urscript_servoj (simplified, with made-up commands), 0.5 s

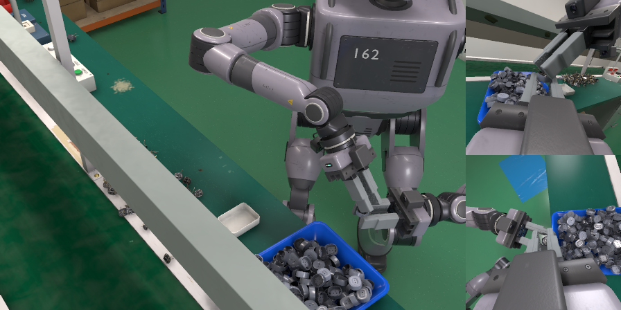R joints 107 33 -99 93 95 -48 14, 557 -53 172, 44 51 -74, 75 -66 0, 17. L joints 70 25 -88 79 -147 -23 -140, 558 -59 135, 33 -93 14, -94 -34 0, 26. Torso joints 224. Camera 1312 -235 979, -73 -8 -68, -11 99 0
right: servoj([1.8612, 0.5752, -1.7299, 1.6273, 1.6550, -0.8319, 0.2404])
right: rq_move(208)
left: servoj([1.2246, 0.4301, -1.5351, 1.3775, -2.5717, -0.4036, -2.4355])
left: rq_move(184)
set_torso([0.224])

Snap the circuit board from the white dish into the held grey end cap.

right: servoj([1.8614, 0.5753, -1.7300, 1.6277, 1.6546, -0.8320, 0.2414])
right: rq_move(255)
left: servoj([1.2240, 0.4306, -1.5364, 1.3771, -2.5718, -0.4023, -2.4354])
left: rq_move(254)
